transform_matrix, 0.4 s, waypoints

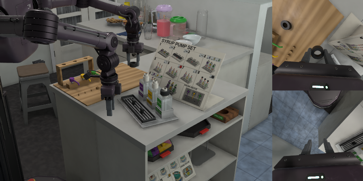R 490 -155 159, 0 0 -100, 4 100 0, 40. L 536 427 138, 0 0 -100, 98 -21 0, 42. Base. Camera 680 -1274 783, -7 90 -43, 100 7 -1
right matrix: -0.999 0.039 0.001 0.490 0.039 0.999 -0.002 -0.155 -0.001 -0.002 -1.000 0.159; gripper: 0.040
left matrix: 0.211 0.977 -0.002 0.536 0.977 -0.211 0.000 0.427 0.000 -0.002 -1.000 0.138; gripper: 0.042
base: 0.000 0.000 0.000

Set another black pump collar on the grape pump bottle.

right matrix: -0.999 0.039 0.001 0.490 0.039 0.999 -0.001 -0.155 -0.001 -0.001 -1.000 0.159
left matrix: -0.517 0.856 -0.004 0.581 0.856 0.517 -0.002 0.352 0.000 -0.004 -1.000 0.170; gripper: 0.032
